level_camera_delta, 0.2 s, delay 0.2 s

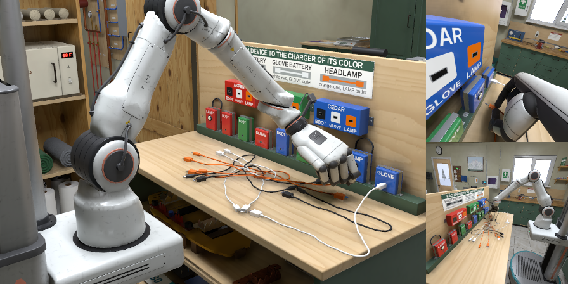R 343 528 1283, 34 92 21, 58 -3 -81, 0, tips 26 52 155, 26 78 157, 9 64 88, -14 62 79, -31 60 72. Base. Camera 570, -1 30 95, 100 2 0

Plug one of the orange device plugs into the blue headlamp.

R510502507500500500500t501511494i501491496m500500500r500500500l500500500 B500500500
